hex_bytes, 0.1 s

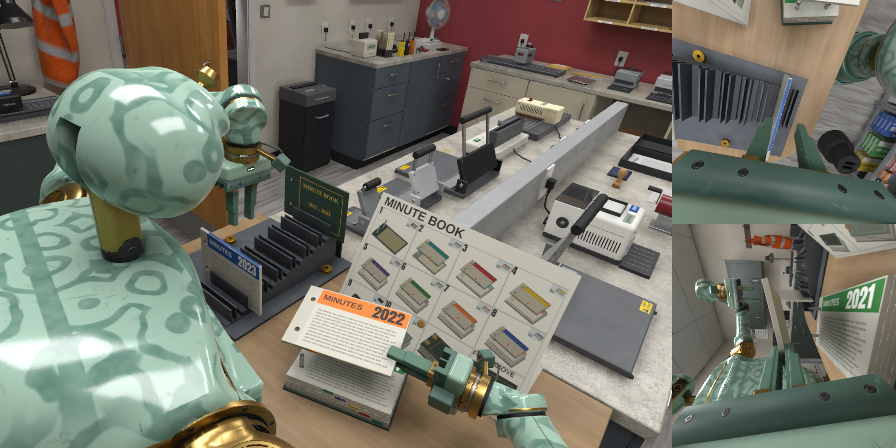R 149 580 557, -86 0 51, 13 97 22, 6. L -149 469 797, -2 100 -6, -61 -6 -79, 32. Base. Camera 715, 4 51 86, 100 -8 0

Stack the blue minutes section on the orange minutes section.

7F48717DC7DB7FA8DAFF47887FC8C7825801826B67800800800
